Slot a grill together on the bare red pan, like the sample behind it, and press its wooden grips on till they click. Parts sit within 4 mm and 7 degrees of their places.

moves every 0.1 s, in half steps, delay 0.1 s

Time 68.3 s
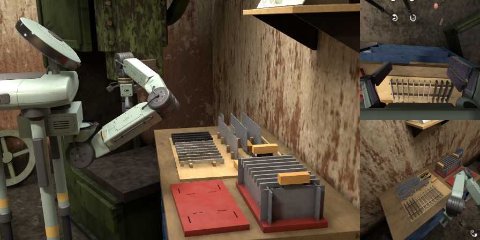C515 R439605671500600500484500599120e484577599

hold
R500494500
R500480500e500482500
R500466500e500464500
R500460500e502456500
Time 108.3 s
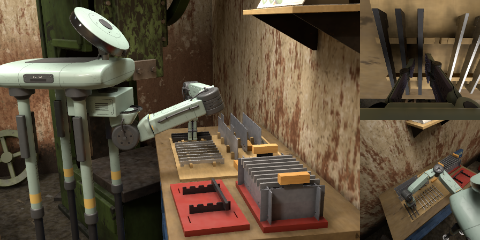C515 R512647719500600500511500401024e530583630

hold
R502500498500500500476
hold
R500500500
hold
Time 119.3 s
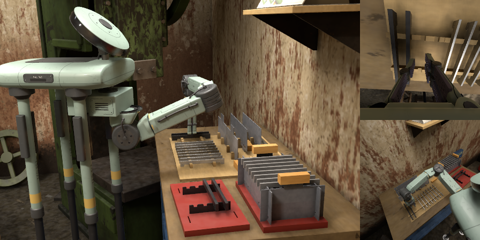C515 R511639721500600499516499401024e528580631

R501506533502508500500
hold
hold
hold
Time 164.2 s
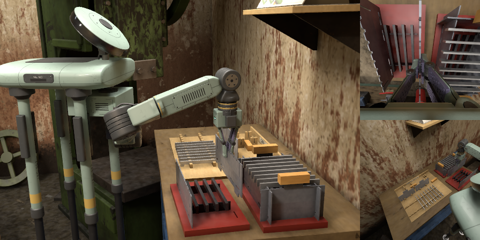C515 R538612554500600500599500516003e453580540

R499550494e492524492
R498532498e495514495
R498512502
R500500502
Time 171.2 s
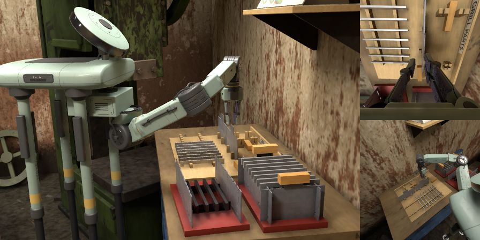C515 R555611660500600499599501511022e512571582

R505504534e518510525
R501502514
R501500504
R502500500502502500500
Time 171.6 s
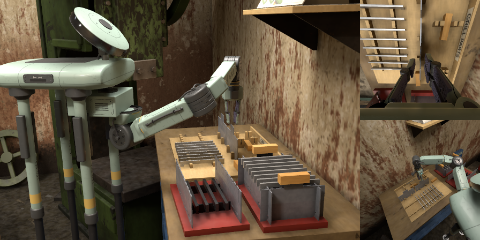C515 R556612667500600500599500512022e518573589

hold
hold
hold
hold
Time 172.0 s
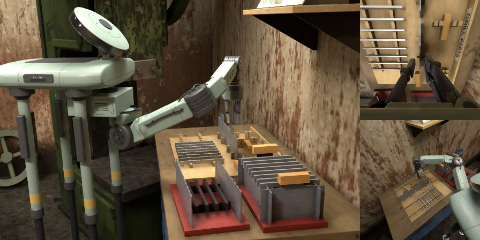C515 R556612667500600500599500511022e517574588

hold
hold
R500512500
R500524500
R502536500
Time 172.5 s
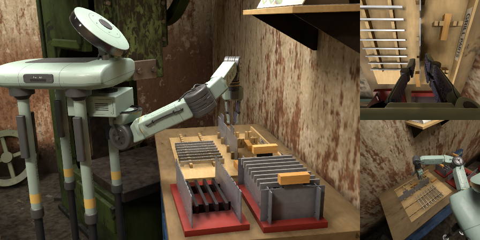C515 R556613667500600500599500511022e518574588

R500540500
R500546500
R500544500
R500534500
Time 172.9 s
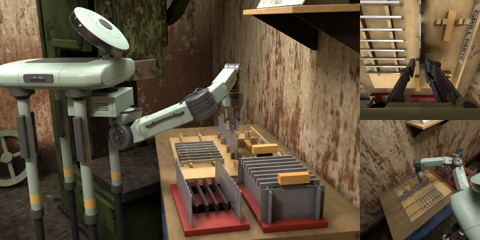C515 R556623667500600500599500511022e519579586

R500522500
hold
R500504498
hold
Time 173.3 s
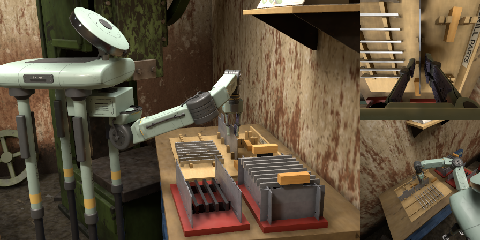C515 R556627667500600500599500511022e519580585

R500500500500500500478
hold
hold
hold
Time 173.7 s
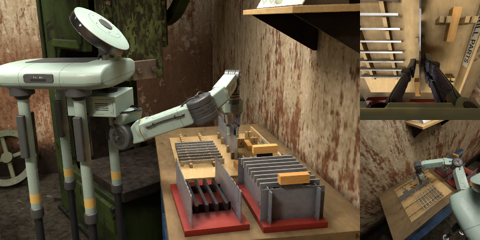C515 R556627667500600500599500511016e519580585

hold
hold
hold
hold
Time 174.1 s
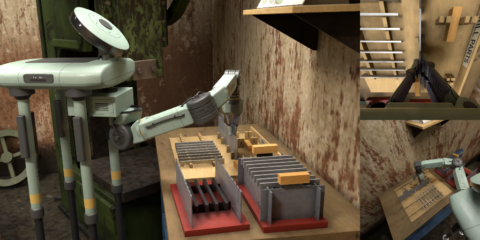C515 R556627667500600500599500511003e519580585

hold
hold
R500482500
R500460500
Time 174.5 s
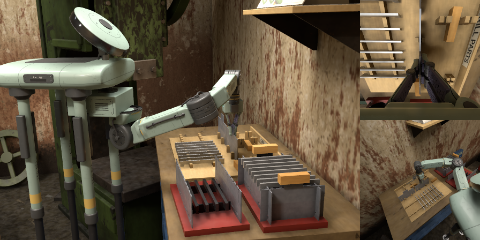C515 R556626667500600500599500511003e519580585

R500426500
R499402494
R496398472500508498500
R494410446500516498500
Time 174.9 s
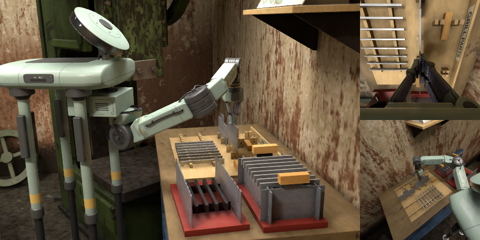C515 R556611666500600500599500510003e517574587

R492434420500522500500
R491452406500526502500
R490470400500528500500
R489478396498530500500
